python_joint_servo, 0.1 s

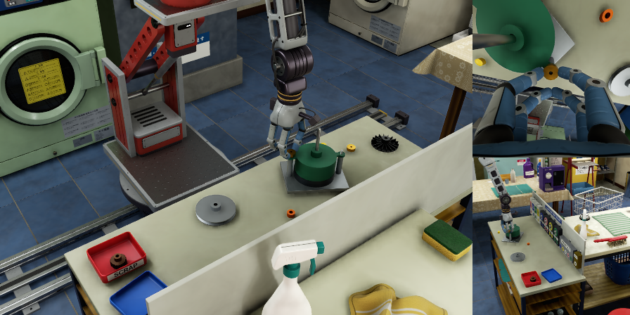R joints 4 61 100 0 19 70, 728 -34 97, 0 0 -100, 28 -96 0, 19, tips 18 -18 147, 18 18 146, -18 6 143, -18 -6 142. Torso joints 565. Base. Camera 1548 -766 911, -65 45 -61, 57 82 0
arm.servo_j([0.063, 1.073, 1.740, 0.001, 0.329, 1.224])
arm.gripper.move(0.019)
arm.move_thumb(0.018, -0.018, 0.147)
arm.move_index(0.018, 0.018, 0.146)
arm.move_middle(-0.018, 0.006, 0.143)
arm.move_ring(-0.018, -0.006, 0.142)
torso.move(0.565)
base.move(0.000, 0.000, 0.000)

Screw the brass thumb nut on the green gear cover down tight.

arm.servo_j([0.047, 1.073, 1.742, 0.002, 0.327, 1.745])
arm.gripper.move(0.005)
arm.move_thumb(0.018, -0.002, 0.140)
arm.move_index(0.018, -0.003, 0.137)
arm.move_middle(-0.018, -0.002, 0.139)
arm.move_ring(-0.018, 0.002, 0.138)
